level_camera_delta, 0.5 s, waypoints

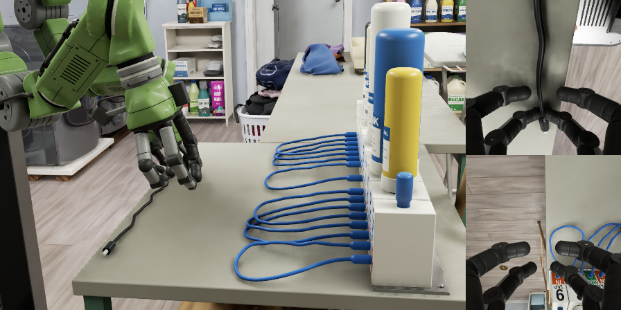R -86 286 814, 29 96 -5, 17 0 99, 26, tips 18 -21 130, 18 21 130, -18 16 147, -18 -17 146. L -164 455 1375, 4 96 28, -99 0 16, 26, tips 18 21 131, 18 -21 131, -18 -10 144, -18 8 144. Base. Camera 463, -1 29 96, 100 4 0

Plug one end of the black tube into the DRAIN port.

R500500500t500501500i500500501m500500500r500501499 L503474499500505500499t500500500i500500500m500518491r500482489 B500500500
